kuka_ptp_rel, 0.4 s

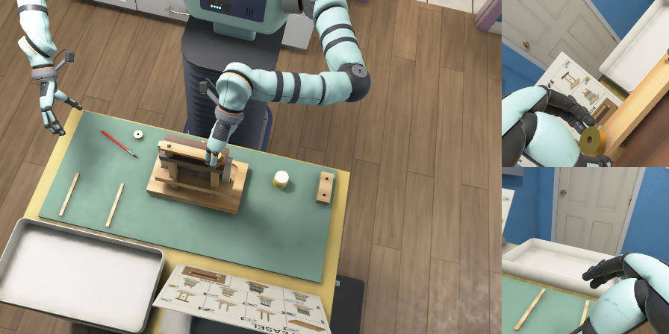R joints 36 97 -49 109 108 -16 37, 493 -352 221, 19 59 -79, 98 -15 13, 79, tips 13 -7 104, 20 85 105, 5 85 105. L joints 90 45 -62 98 95 -103 98, 541 64 320, -1 0 -100, -100 9 1, 34, tips 13 -16 104, 20 -63 105, 6 -63 105. Torso joints 300. Base. Camera 999 161 1312, -41 -1 -91, -21 97 9

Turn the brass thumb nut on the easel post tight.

R: PTP_REL {A1 0.18, A2 0.07, A3 -0.15, A4 0.16, A5 -0.49, A6 0.03, A7 0.53}
R: GRIP(79.8)
L: PTP_REL {A1 17.11, A2 -10.02, A3 -20.99, A4 -13.93, A5 23.88, A6 -20.18, A7 53.74}
L: GRIP(32.0)
L: SET_thumb({thumb_x -0.1, thumb_y -2.2, thumb_z 0.0})
L: SET_index({index_x 0.0, index_y 1.8, index_z 0.0})
L: SET_middle({middle_x 0.0, middle_y 3.1, middle_z 0.0})
